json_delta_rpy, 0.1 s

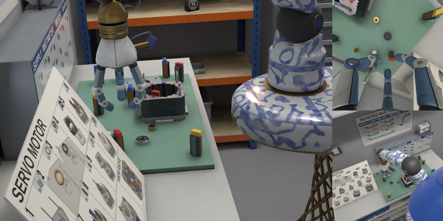R 504 173 133, -1 0 -100, -1 100 0, 41, tips 0 -29 146, 24 14 147, -24 14 147. Base. Camera 451 1180 583, -4 -90 -43, -100 7 -5

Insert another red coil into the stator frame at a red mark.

{"arm": {"position": {"x": 3.8, "y": 7.0, "z": -8.7}, "rotation": {"roll": -0.1, "pitch": 0.0, "yaw": -1.7}}}
